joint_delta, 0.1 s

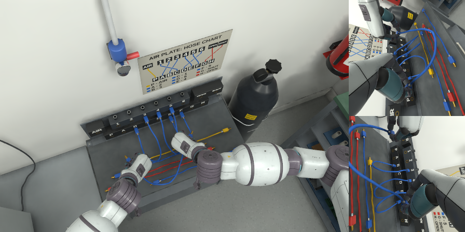R joints 64 37 -74 115 10 -78 26, 674 -65 952, 40 -44 -81, 78 63 5, 2, tips 22 42 153, 26 72 155, 9 56 78. L joints 58 55 -66 117 31 -49 -10, 667 181 937, 54 28 -80, -41 91 5, 0, tips 21 -44 152, 24 -73 154, 9 -56 78. Torso joints 547. Base. Camera 347 153 2059, 36 -17 -92, -37 -93 2

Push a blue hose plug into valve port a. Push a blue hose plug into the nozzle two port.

R517480495467524550463499t505531488i504469486m500500500 L549504458448632585347501t508465484i507535483m500501500 B500500500
